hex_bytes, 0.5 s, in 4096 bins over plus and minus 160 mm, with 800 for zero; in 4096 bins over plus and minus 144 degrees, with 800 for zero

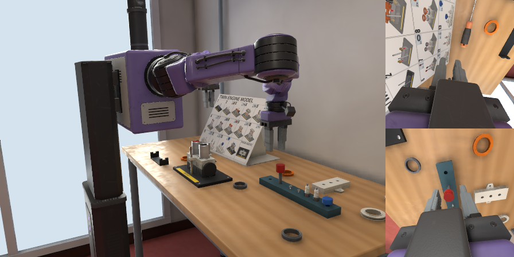R 268 277 1040, -1 100 0, 91 0 43, 41. L 70 185 1513, 0 100 0, -91 0 -40, 18. Base. Camera 416, -1 19 98, 100 4 0

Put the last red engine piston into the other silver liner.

74D86F80F800800800905800800800800800800CFB800800800
